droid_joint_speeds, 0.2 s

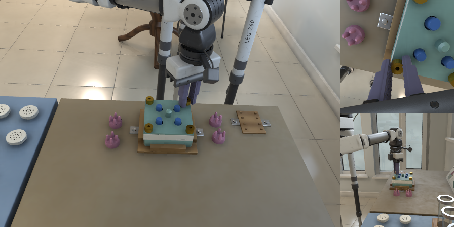R joints 56 92 -79 131 -81 97 -153, 588 63 67, -1 0 -100, 77 -64 -1, 16. Torso joints 521. Base. Camera 1074 155 489, -70 -19 -69, -33 94 8

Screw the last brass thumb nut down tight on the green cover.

[0.00, 0.00, 0.00, 0.00, 0.00, 0.00, 0.00, 0.90, 0.000, 0.000, 0.000, 0.00]
